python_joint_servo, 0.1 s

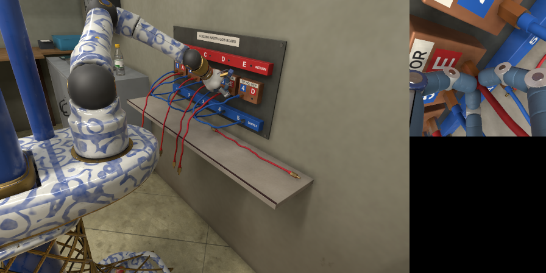R joints -71 61 -71 115 -50 -32 -82, 651 150 995, 79 3 -62, -62 -4 -79, 6, tips 0 -10 130, 12 2 134, -11 0 135. Torso joints 575. Base. Camera -85 -627 1314, 56 69 -46, 79 -61 4
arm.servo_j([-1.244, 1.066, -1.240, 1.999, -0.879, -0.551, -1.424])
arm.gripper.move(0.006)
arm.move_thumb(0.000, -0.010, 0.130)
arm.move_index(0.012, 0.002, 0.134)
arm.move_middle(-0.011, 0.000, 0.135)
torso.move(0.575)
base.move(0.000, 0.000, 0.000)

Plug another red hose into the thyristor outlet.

arm.servo_j([-1.260, 1.050, -1.250, 2.018, -0.887, -0.549, -1.426])
arm.gripper.move(0.024)
arm.move_thumb(0.000, -0.022, 0.133)
arm.move_index(0.019, 0.010, 0.132)
arm.move_middle(-0.018, 0.011, 0.132)
